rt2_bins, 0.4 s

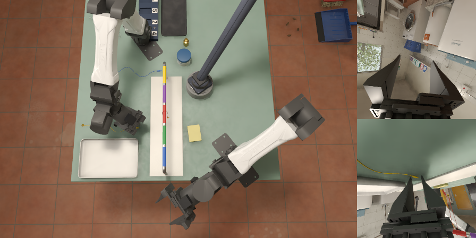R 285 -10 14, -24 57 -79, -93 -37 1, 23. L 359 294 96, 95 -3 -29, 1 100 -6, 75. Camera 279 258 1014, -13 -19 -97, -81 58 0

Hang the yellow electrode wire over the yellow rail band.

0 131 130 128 131 126 127 255 128 128 128 128 128 128 0
